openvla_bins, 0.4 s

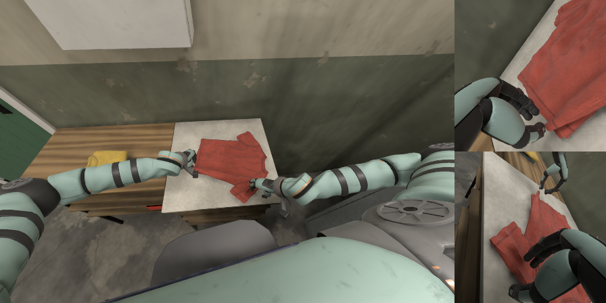R 123 161 598, -4 55 83, -79 -52 31, 35, tips 13 15 104, 18 63 105, 3 63 105. L -152 55 665, 0 54 84, -17 83 -53, 12, tips 13 -29 102, 17 -53 104, 4 -56 104. Base. Head -14 52. Camera 623, 1 -57 -82

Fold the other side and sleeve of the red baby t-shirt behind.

119 125 125 127 151 161 112 128 128 128 128 128 128 128 128 128 129 128 124 128 128 128 74 126 141 132 128 120 130 128 124 129 128 128 128 128 128
